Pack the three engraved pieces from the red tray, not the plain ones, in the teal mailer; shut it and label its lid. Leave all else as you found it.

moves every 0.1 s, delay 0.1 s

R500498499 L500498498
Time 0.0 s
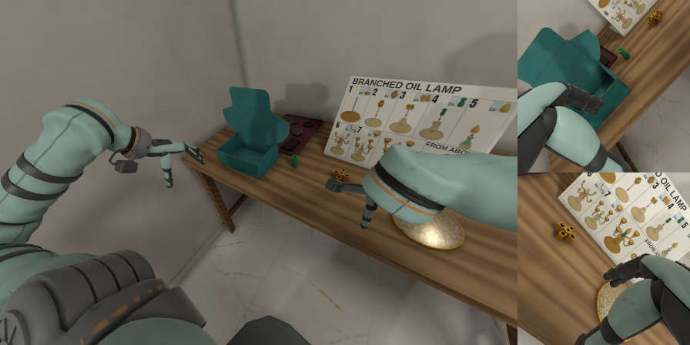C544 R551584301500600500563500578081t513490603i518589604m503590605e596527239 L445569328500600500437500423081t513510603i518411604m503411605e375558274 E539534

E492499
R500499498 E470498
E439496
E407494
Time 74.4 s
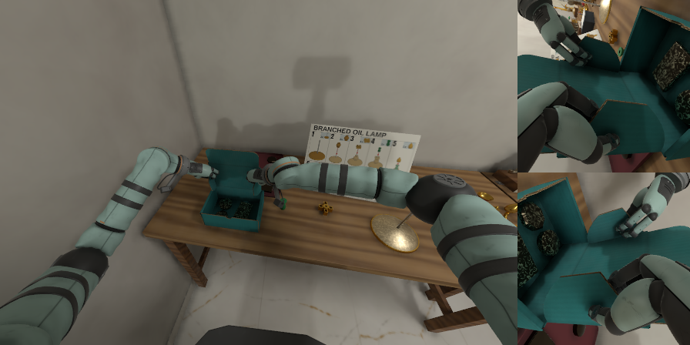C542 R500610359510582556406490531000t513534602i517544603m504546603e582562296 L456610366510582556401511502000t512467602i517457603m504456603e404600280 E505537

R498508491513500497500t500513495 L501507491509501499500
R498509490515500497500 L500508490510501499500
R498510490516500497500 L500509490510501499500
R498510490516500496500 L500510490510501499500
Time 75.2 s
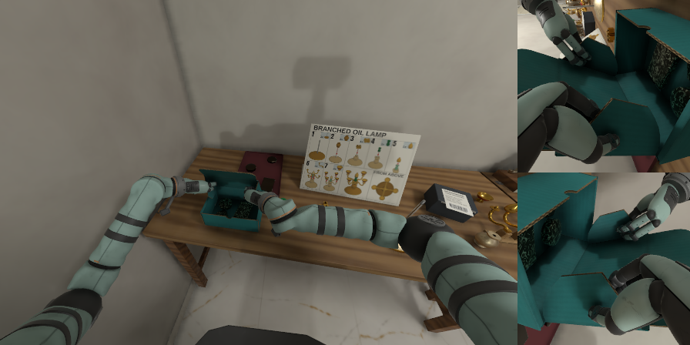C542 R498616351515549586404486525000t512534602i518545603m504545603e584585287 L455616358513563576401513506000t512467602i517457604m504456603e405613263 E505537

R500508494509499496500 L500507495504502502500t500487495i500511495
R500506496506499497500 L501506497503501501500
R500502498504499498500t500514494i500489495m500498499 L502503498
Rm500497499
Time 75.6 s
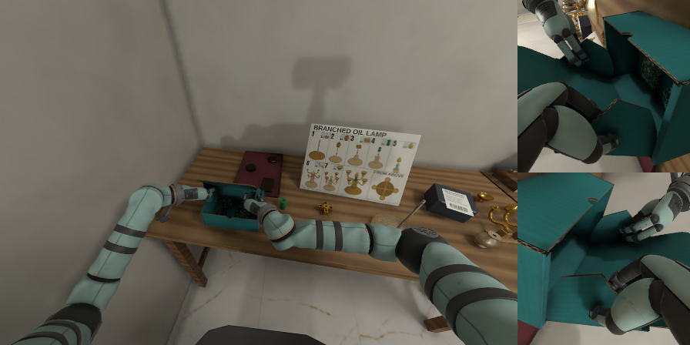C542 R498619349516538591403488522000t511534603i516545603m504546603e583588285 L454618356513559580401511509000t512467603i517457604m504456603e406615259 E505537

Rt499514494 L502501500
hold
R501500500m500498499
R502500500500500498500 L501501500500501501500
R502500500501500497500t499511496i500491496m500499499 L501501500499502502500
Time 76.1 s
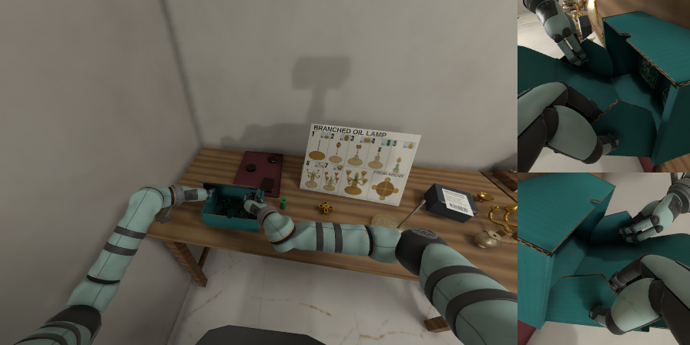C542 R498619348516537592403488521000t511534603i516544603m504545603e584588285 L454618356513559580401511509000t512467603i517457604m504456603e405615259 E505537

R503501500502499497500t500504499i500497499m500499500 L500501500498502503500
R505502499503498496500t500499500i500501500m500501500 L500501500498502503500
R505502499504498495500t500499500i500502500 L500501500498502503500t500486495i500512494m500503500
R504504499504499495500t500499500i500503500m500502500
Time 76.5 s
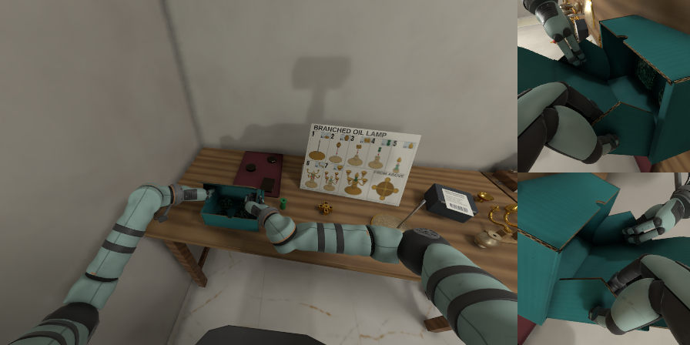C542 R500619348515533593402493519001t511532603i516545603m504546604e585588285 L453619356513561578401507511000t511467603i517457604m504456603e404613260 E505537

R503509500503500496500t501498500i500503500m500503500
R503514500503500497500t502500501i502503502m500503501
R502517499t502502501i502501502
R501517499502500500500m500503501
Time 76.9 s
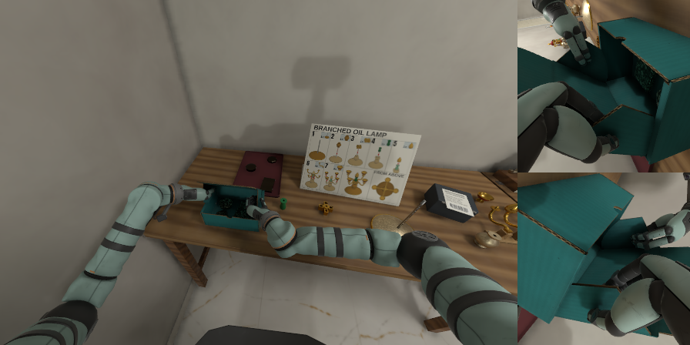C542 R500624348516527595402497518006t512531604i517549604m504549604e584591283 L453619356513561578401506511000t510468603i516458603m504456604e404613261 E505537

R501512499503500500500t501503501i500496501m500502501
R501507499504500499500t500504500i500495500 Lt501484494i501513494m500504498
R501504499504500499500t500503500i500494500
R501502499504500499500t501505498i500496498m500499499 L501500500499501501500t501488496i501510495m500503498
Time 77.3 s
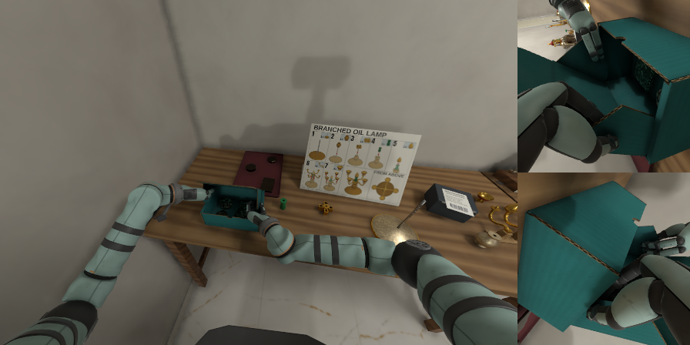C542 R500629348517522596402497518003t512533605i518546606m504552605e582595281 L453619356513561578401506511000t510468603i516458603m504456604e404613261 E505537

R501501499503500500500t502513495i499492496m500496498 L500500498498501501500t500496499i500503499m500501500
Rt504520490i499487493m500494497 L500500495497500501500t500501500i499499500m500499500
Rt504520490m500494498 L499500486497500500500t500501500i499498500m500499500
Rt504519491i498486493 L498499476497499499500t500499499i500501499m500501499
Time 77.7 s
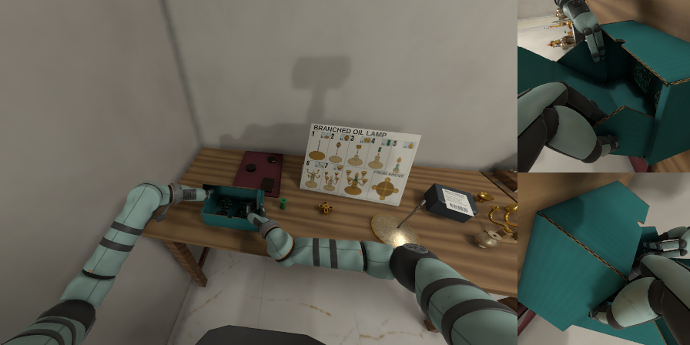C542 R500630348516519597402496517000t512536604i520545605m504548603e582596280 L452619354512564576401506511001t510470604i516457604m503455604e401612259 E505537

L497498470497498499500t501499499i499500499m501500500
L498495467497498498500t501502499i499497500m500496500e493503475
Rt504519491 L503485468496496496500t502510500i499488501m500488501e494502479
L507474471494493493500t502516501i501481502m500482501e492498486
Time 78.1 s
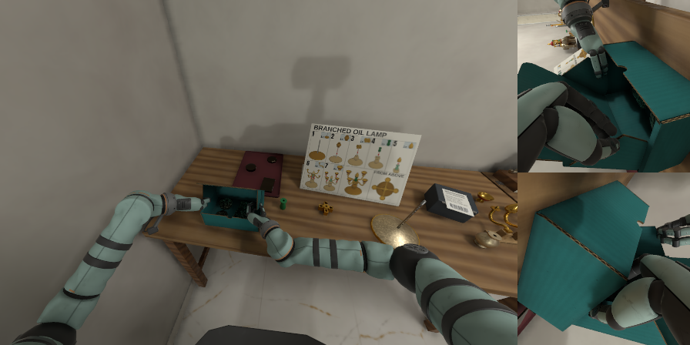C542 R501630348517519597402496517000t512535604i520545605m504547603e582596280 L451618341512567573401509507004t510471603i515455603m504453604e398613248 E505537

L510465473492490491500t502519501i501478501m500480501e491494494
L512459475491489490500t501517501i502481501m500484501e491492503
L514457481491488490500t501510500m500489500e493491513
L516459488491488490500t500505500i501494500e496490524
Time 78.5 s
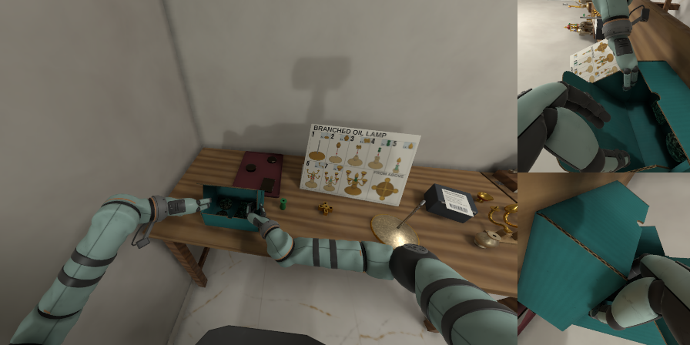C542 R500630348517519597402496517000t512536604i520545605m504547603e582596280 L455602329510574566403522490048t512491604i517431605m504431605e394610249 E505537

L517461499491487490500m500497500e500487534
L518463508491487490500e504485543
L520466515492486490500e510483547
Rt505519491i497486493e500497503 L523471521492486491500e516483547
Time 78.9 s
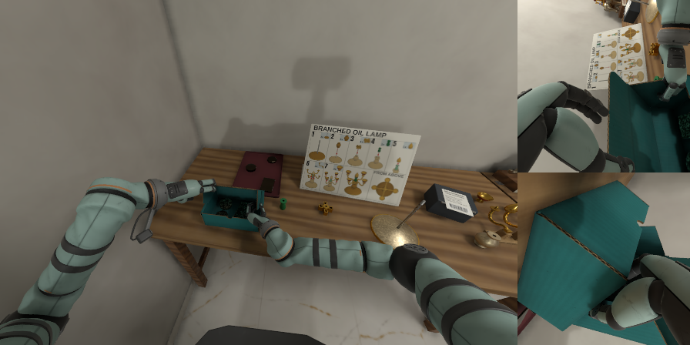C542 R500630348517519597402496518000t512536604i520545605m504547603e582596280 L463586330509582557411532467055t512494604i517427605m504427605e395603267 E505537

L526477528492486491500e525485545
L527484533492485491500e532489540
L526495536493485491500e535497531
L524505536495485492500e536504521
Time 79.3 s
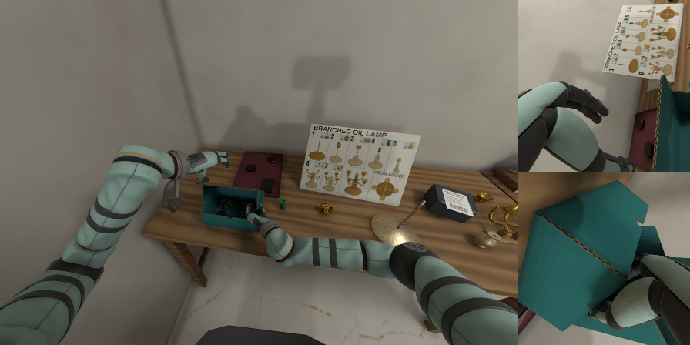C542 R500630348516519597402496517000t512535604i521545605m504547603e582596281 L474578343508587548426537444055t512494604i517427605m504427605e408598285 E505537

L518516526496484492500
L512524513496484492500
L505524498497485493500
Rt506519491i496485493m500496498 L500520486497485493500
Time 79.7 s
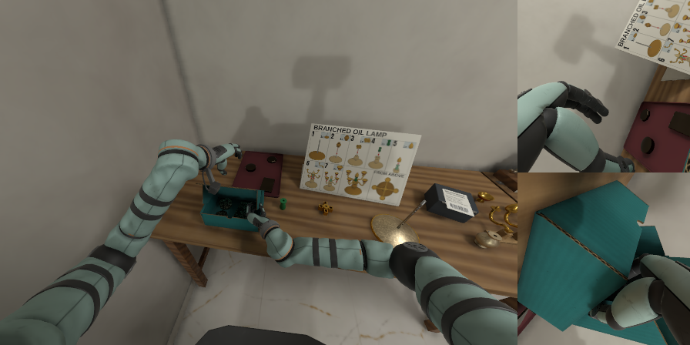C542 R500630348516519597402496517000t512536604i521545605m504547603e582595280 L481586352507590543447540425055t512494604i517427605m504427605e419605284 E505537

L499516481497485493500
L499513482496485494500
Ri500486494 L498512486495486495500
L497513489495487495500t502503500
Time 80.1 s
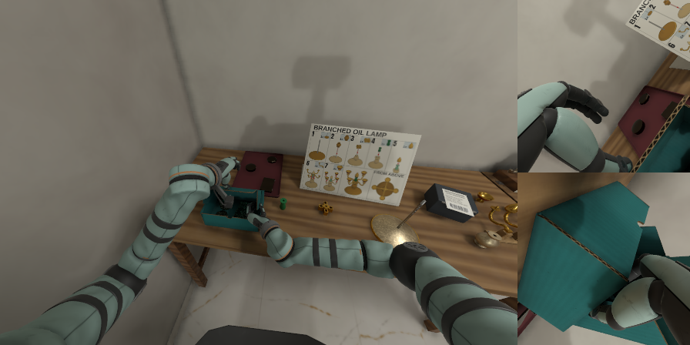C542 R500630348516519597402497517000t511536603i516545605m503547603e582596280 L480593345507592539470540413051t510491604i517427605m504427605e425613277 E505537

L498516492496489496500t504506501
Rt507516493i498487494m500497498 L499518494497492498500t505508501
Rt506514495i498488495m500498499 L500519497498496499500t505509501
L500519500t505510500
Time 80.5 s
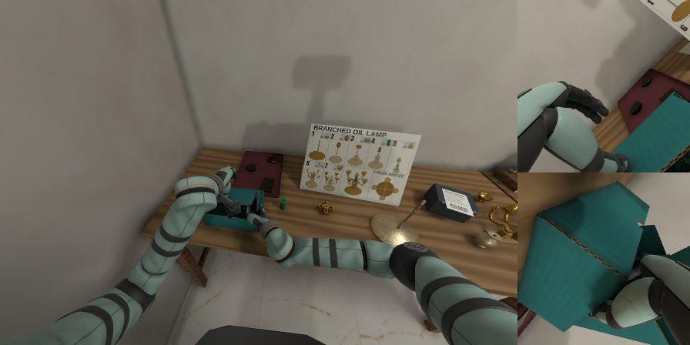C542 R500630348516519597402497517000t512536604i517545605m503547603e582595281 L479600342506593535485536408050t511490605i517427605m504427605e428617271 E505537

Rt507516494m501497499 L501520503499500500500t504510500
Rt506513495i498489495 L502519505498500501500
L501517508496500501500t502506499
L501515511494501501500
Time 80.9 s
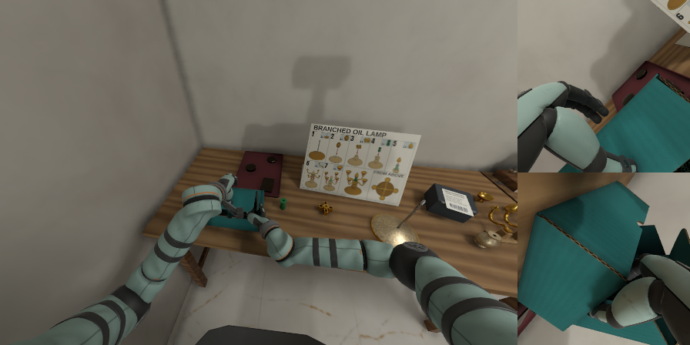C542 R500630348517519597402497517000t513536604i517546605m504547603e582595281 L479608344506594533485533407059t515498605i517427605m504427605e427618270 E505537

Ri500490496 L502513511491501502500t500501500
L502511511490500502500t499500500
L502508509492500501500t498498500
L501505505494500501500i500502500
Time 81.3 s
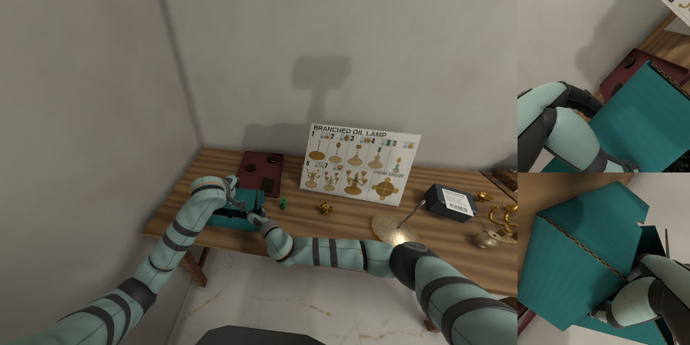C542 R500630348517519597402497517000t512536604i517546605m504547603e582595281 L480614349503598520485520403061t515501604i517427605m504427605e430616275 E505537

Rt505514494i500489495 L500502502t498492501i500505500m500502500
Rt505513495 L500501501t499491501i500506500m500503500
L500501500500501500500t499490501m500504500
Rt505515494i498488495 Li500505500
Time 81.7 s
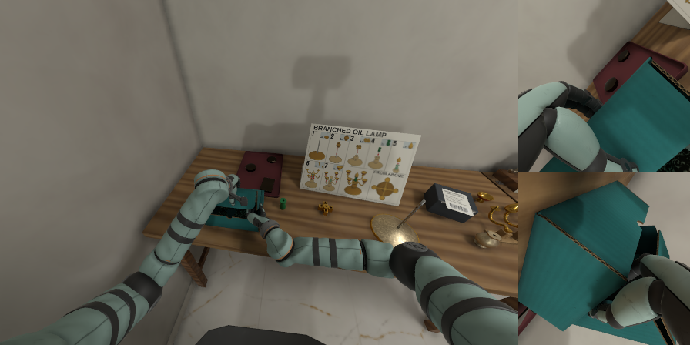C542 R500630348517519597402497517000t513536604i518546605m504547604e582595281 L480615350503599516485516403058t514498604i517429605m504428605e431615276 E505537

Rt505517493i498486494m500496498 Lt499493500
Rt506519491i498485493m500495497
hold
Lt499495500i500504500m500502500
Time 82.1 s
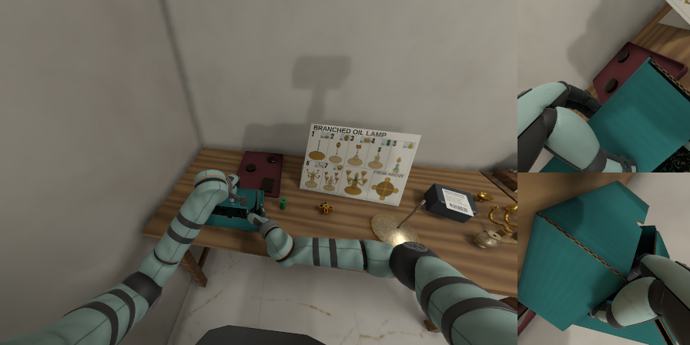C542 R500630348516519597402496517000t513536604i522545605m504547603e582595281 L480615350503599516484516403056t514497605i517429605m504428605e431615275 E505537

R500500499t504519491i493484492 Lt500496500i500503500m500501500
hold
hold
Ri499486493
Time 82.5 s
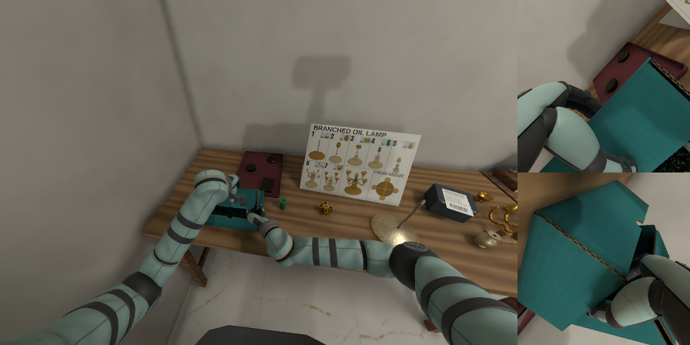C542 R500630348517519597402496518000t513535604i517545605m504547603e582595281 L480615350503599516484516403056t514497604i517429605m504428605e431615275 E505537

Rt506519491i500487494
hold
Rt503510496i501493497m500498499 Lt500497500i500503500
R500498500501500500500t500499500i501500500m500499500 Lt500498500i500502500m500501500
R500498499502499500500i500501500m500501500
R500497497503499499500t500499500i500501500m500502500 Lt499498500i500501500
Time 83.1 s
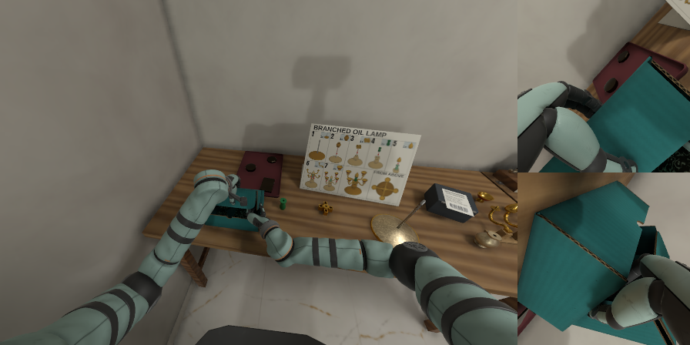C542 R500630348516518597402497517000t512534604i516546605m504547603e582596280 L480614350503599516484516403057t514498604i517429605m504428605e431615275 E505537

R499496490t500498500i499502500m500503500 Lt499499500
R498494480501500500500t500498500i500502500m500503500
R496493473t500492500i500507500m500507501 L500500499500500500500m499500500
R495493469i501506500m500506502 L499501499501500500500
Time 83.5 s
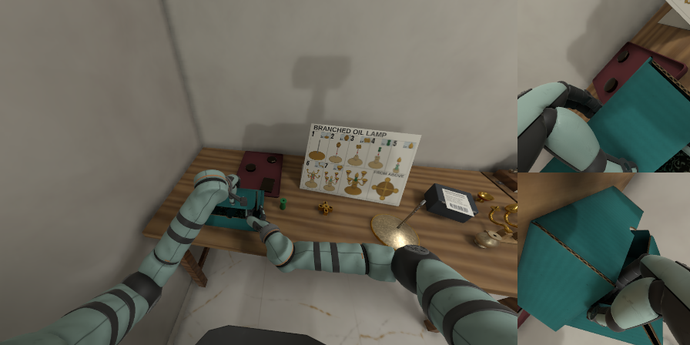C542 R499628342516516597401497516005t512532604i515549605m504550603e583598278 L480615350503599516484516403058t514499604i517429605m504428605e431615275 E505537

R496493468i502505500m499503502e504508492 L499504497504500500500
R499494468e505507492 L499507495508499499500
R503495474498501501500t501494500i502505500m499503500 L498509494511499498500m501501500
R507495484494503503500t501489500i501510500m500509500 L498512493514500498500
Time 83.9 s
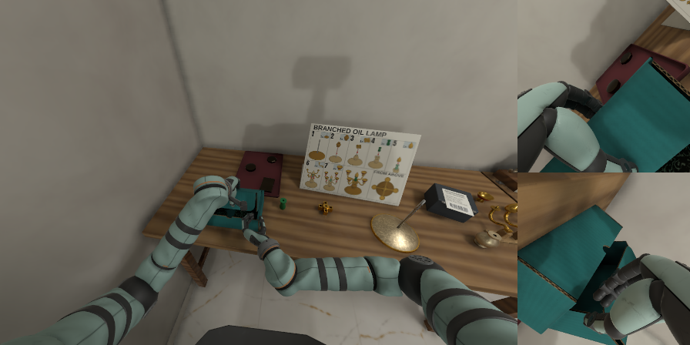C542 R498626328516517597401497517017t512525604i517554605m503555605e586601274 L480616348504597524486525404059t514499604i517429605m503428605e427617270 E505537

R511495494491505505500t500488500i501511500m500511500 L499513492515501498500
R514495502488507506500i500508500 L499513493514501498500
R515494507486509507500 L499512493509501499500t500499500
R516494508486510508500m500502500 L499509494502500500500t500501500i501500500m499500500
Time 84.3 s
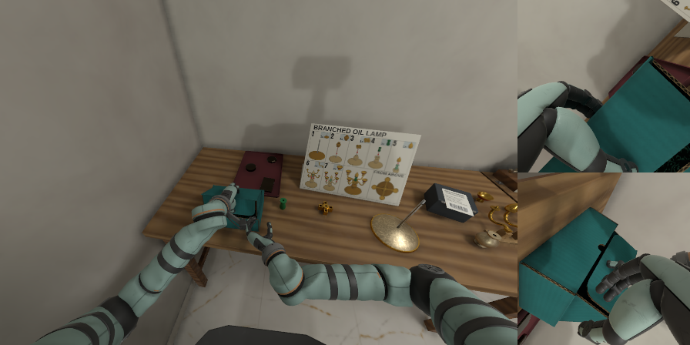C542 R504624327522533592404492526040t512513604i518566605m503566605e589602271 L479622346507590543487544411058t514499604i517429605m504428605e420620261 E505537

R517494508488510509500e506499497 L499505495495500501500i500499500m500499500
R518495508490510508500 L499502495488500502500t500502500i500499500m500499500
R515495507493509507500 L499501495483500502500t500502500i500499500m500499500
R509497505496506505500 L499503495482500503500t500503500i500499500m500499500
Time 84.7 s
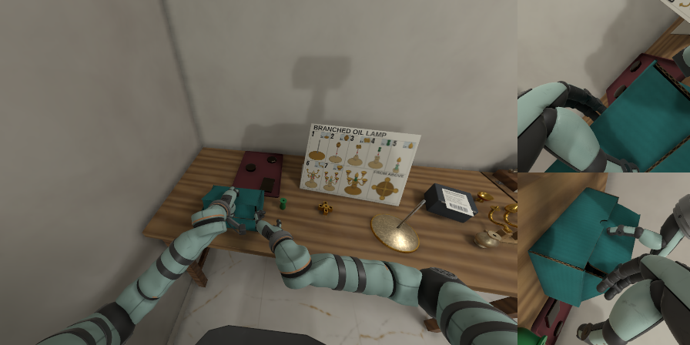C542 R512623330530552580410486542042t512512604i518566605m503567605e591603269 L479624344505594533486533407064t514501604i518425605m504424605e423620263 E505537

R504498502498503502500 L500503495483500503500i500498500m500498500e515497513
R501498500 L500504496485501502500t500501500i499498500e514497512
R500498499 L499504497486501502500t500499500e515498510
L500504498488500502500t500499500e514498509
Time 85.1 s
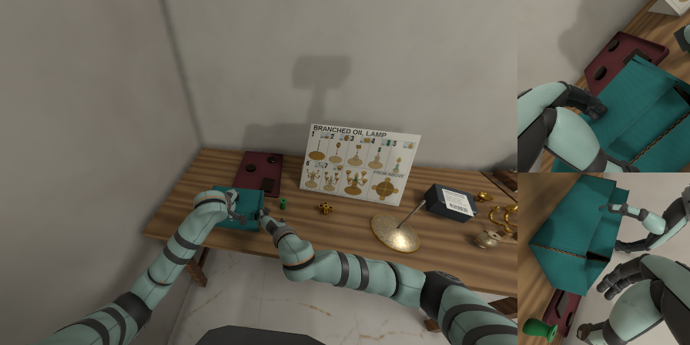C542 R513623331531555577413485546042t512512604i518566605m503567605e592603269 L478626341502600509485509402069t514503604i517423605m504420605e430620268 E505537

L500505498491500501500i500501500m500503501
L500505499493500501500m500504501
L500504499496500501500m500505501
L500502499498500500500m500505500
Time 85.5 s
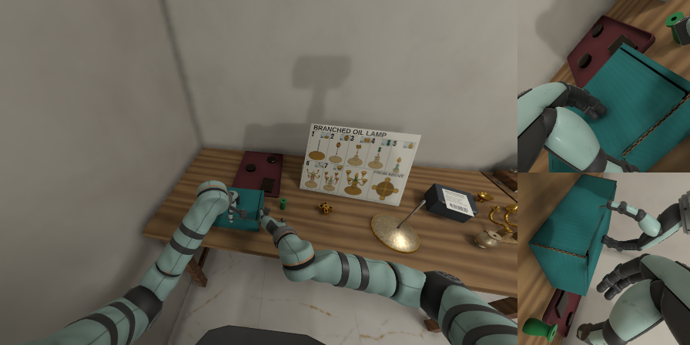C542 R513623331531555577413485546042t512512604i518566605m503567605e592603269 L478628341500600496484496401068t514502604i517423605m503420605e433619269 E505537

L500501499
L500501499499499500500m500504500
hold
hold
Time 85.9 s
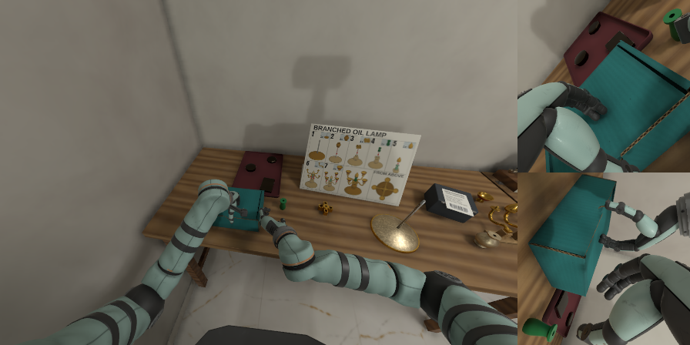C542 R513623331531555577413485546042t512512604i518566605m503567605e592603269 L478629341500600495485495401067t514502604i517423605m503422605e434619270 E505537

Lm500504501
hold
R499498500
R499498501 Lm501505500
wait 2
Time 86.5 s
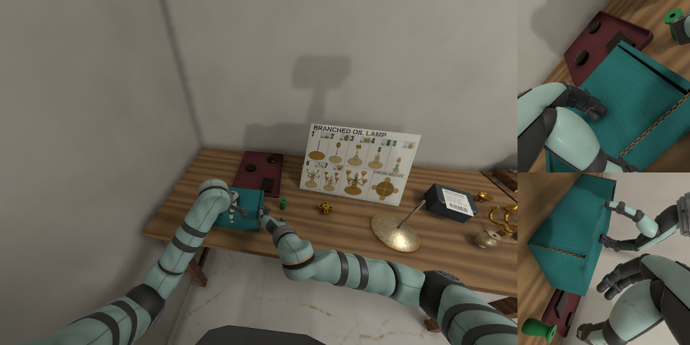C542 R513623331531555577413485546042t512512604i518566605m503567605e591603269 L478629341500600495485495401067t514502604i517423605m504423605e434619270 E505537

Lm500504501
hold
L499498498
L499495498m500503501
L500489497500500500500e500497505
L501483495501500501500t499499500i500497500m500496499e500496507
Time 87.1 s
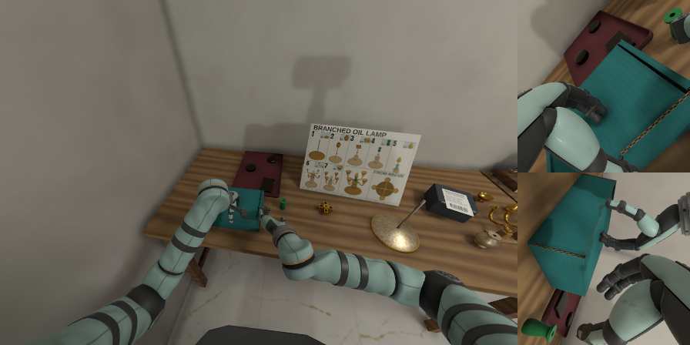C542 R513623331531555577413485546042t512512604i518566605m503567605e591603269 L478627340500600495485495401065t514502604i517423605m504426606e434619270 E505537

L503484491503500504500m500496499e503499503
L507489485506500507500t499498500i501498500
L504495485509501508500m500498500
L497498490513504507500
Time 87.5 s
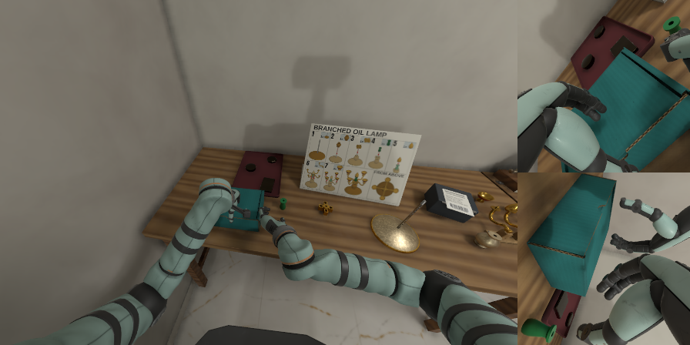C542 R513623331531555577413485546042t512512604i518566605m503567605e591603269 L480622336492600502485501401067t513501604i517421605m504422605e434619269 E505537

R499499499 L490499498514507504500
L483499506514510501500
L482499510512510499500
L485499509508507498500
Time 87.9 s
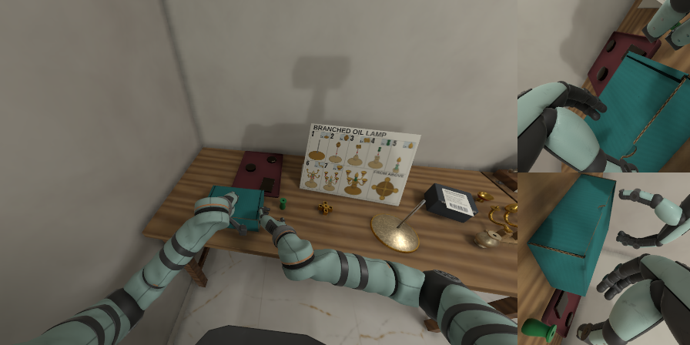C542 R513623331531555577413485546042t512512604i518566605m503567605e591603269 L475622338489596524473520406067t513500604i518421605m504421605e416616267 E505537

L491499505504505498500
L497498501502502499500
hold
hold
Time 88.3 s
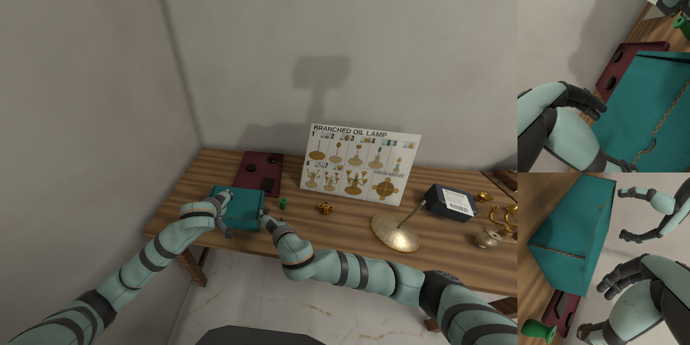C542 R513623331531555577413485546042t512512604i518566605m503567605e592603269 L471622340492595530469527409067t513500604i518421605m504421605e411614266 E505537

hold
hold
L500499500
L500499501
hold
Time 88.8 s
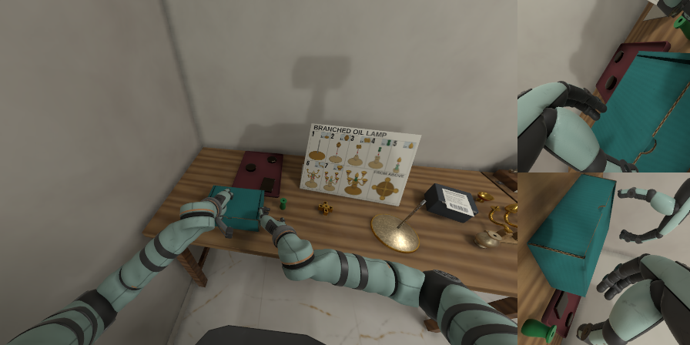C542 R513623331531555577413485546042t512512604i518566605m503567605e591603269 L471622340492595530469526409067t513500604i518421605m504421605e411614266 E505537

L500499499
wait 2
B500499499
B499493495
B497481487
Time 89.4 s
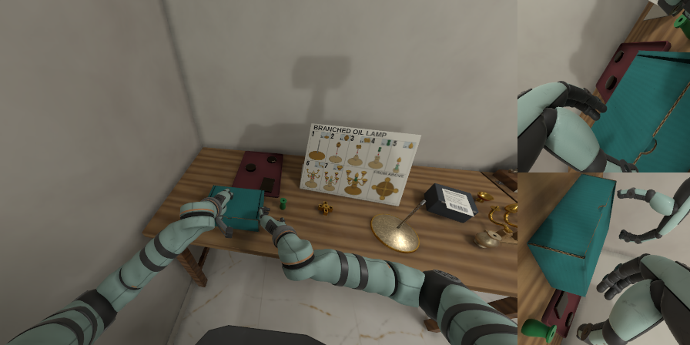C542 R513623331531555577413485546042t512512604i518566605m503567605e593603268 L472622340493595530469526409067t513500604i518421605m504421605e413614266 E505537

B495468478
B492457470
B490448463
B490443460
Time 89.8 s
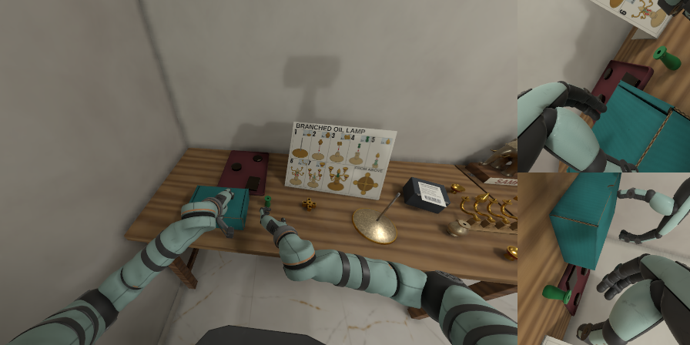C542 R514623330531555577413485546042t512512604i518566605m503567605e598603265 L473622340493595530469526409067t513500604i518421605m504421605e417614266 E505537

B490441459
B489443460
B490448463
B492456468
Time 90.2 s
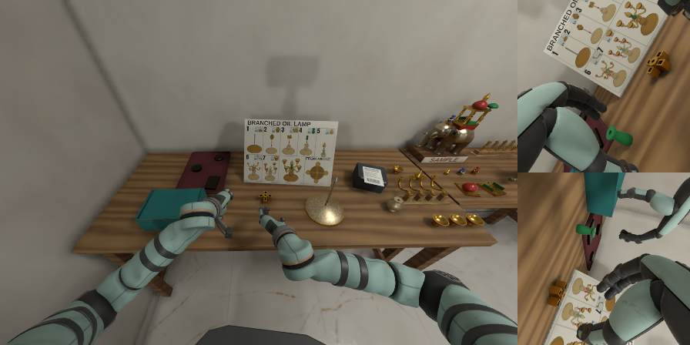C542 R513623331531555577413484546042t512512604i518566605m503567605e594603267 L471622340492595530469526409067t513500604i518421605m504421605e413614266 E505537

B494466475
B496478485
B499491494
hold
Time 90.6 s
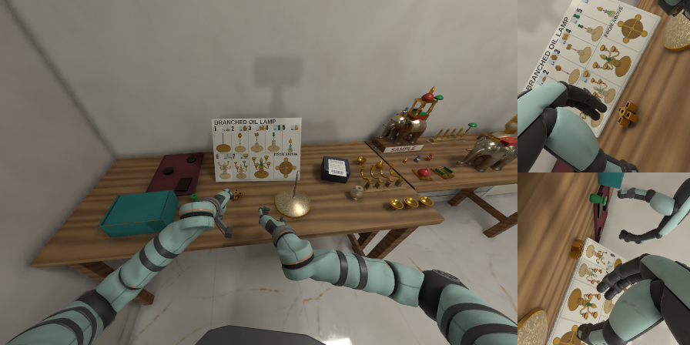C542 R512623331531555577413484546042t512512604i518566605m503567605e589603270 L470622341492595530469526409067t513500604i518421605m504421605e408614266 E505537

hold
hold
hold
hold
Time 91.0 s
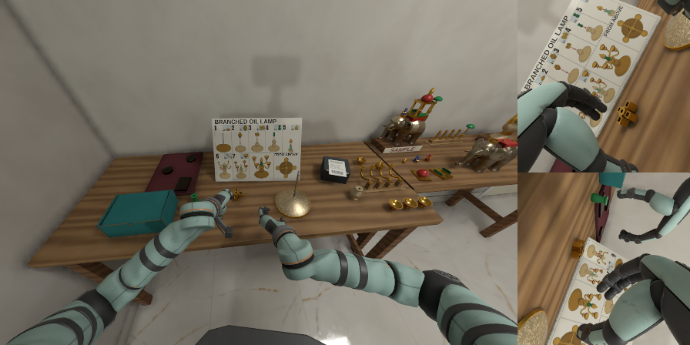C542 R514623331531555577413485546042t512512604i518566605m503567605e592603268 L472622340493595530469526409067t513500604i518421605m504421605e412614266 E505537

hold
hold
hold
hold
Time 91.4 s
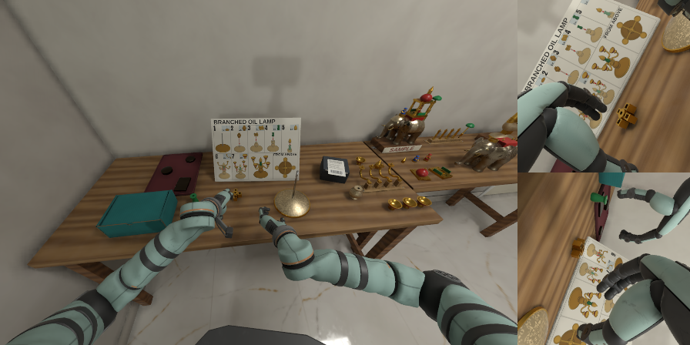C542 R513623331531555577413485546042t512512604i518566605m503567605e591603269 L471622340492595530469526409067t513500604i518421605m504421605e411614266 E505537

R506499503499502502500
R514499508497504504500
R523500514495506507500
R530501519493508510500
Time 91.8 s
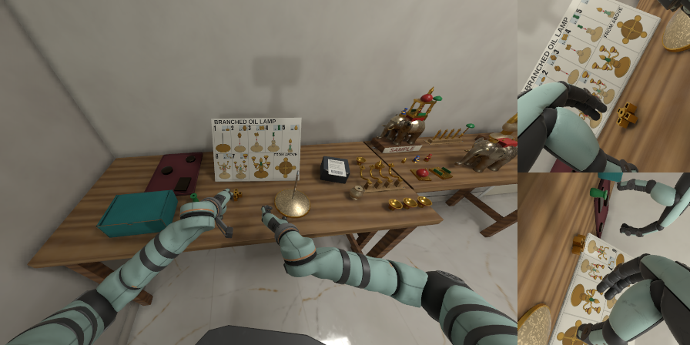C542 R517623334532559574415482550042t512512604i518566605m503567605e595602268 L471622340492595530469526409067t513500604i518421605m504421605e411614266 E505537

R533501522493510511500
R534500523494511512500e515491497
R533499523495511512500e513491498
R532499522496512511500e509494497
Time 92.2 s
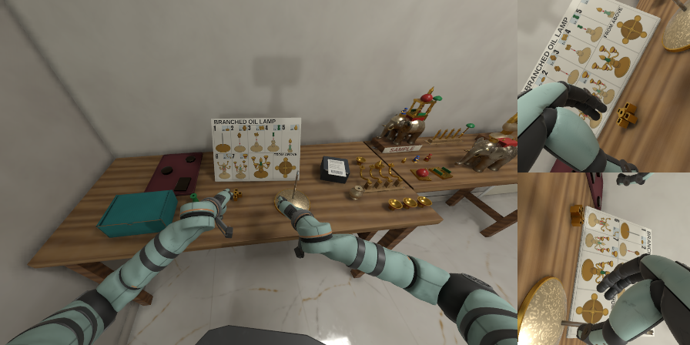C542 R532625344530572563428474565042t512512604i518566605m503567605e601598266 L471622340492595530469526409067t513500604i518421605m504421605e411614266 E505537

R531499522497513511500
R530498522497513511500
R530498521498512511500
R529498521499513511500
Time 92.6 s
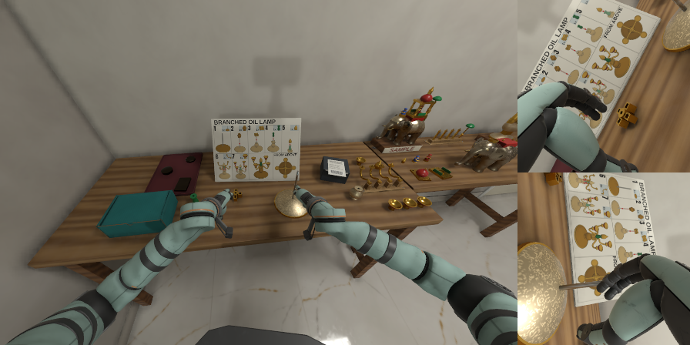C542 R546625354528580553447467578042t512512604i518566605m503567605e604597265 L471622340492595530469526409067t513500604i518421605m504421605e411614266 E505537

R528498521500513511500
R528497521501513511500
R529497521502514511500
R530497521503513511500e497500504
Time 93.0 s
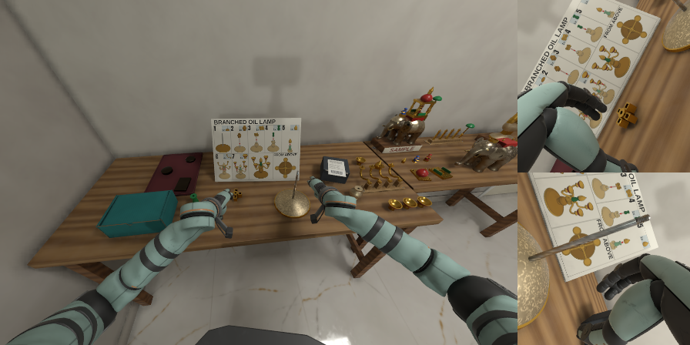C542 R559625363523585547471460587042t512512604i518566605m503567605e603598265 L471622340492595530469526409067t513500604i518421605m504421605e411614266 E505537

R530497521504513510500e497499504
R530497521504513510500
R530497521505512510500
R531497521507512510500
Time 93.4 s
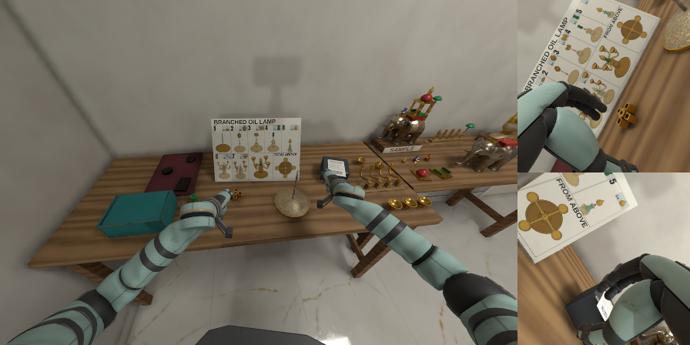C542 R573625373518586548496452588042t512512604i518566605m503567605e601598266 L471622340492595530469526409067t513500604i518421605m504421605e411614266 E505537

R530498520508512509500
R528498518507511508500
R521497514506509506500
R514497509504506504500
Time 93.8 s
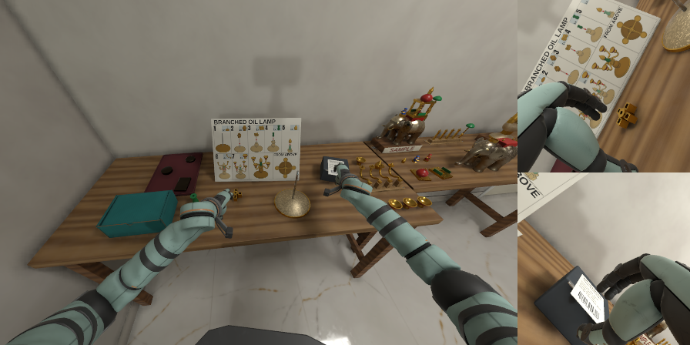C542 R586624382515583553518445581042t512512604i518566605m503567605e597599269 L471622340492595530469526409067t513500604i518421605m504421605e411614266 E505537

R506498504502503502500
R501498500
hold
hold
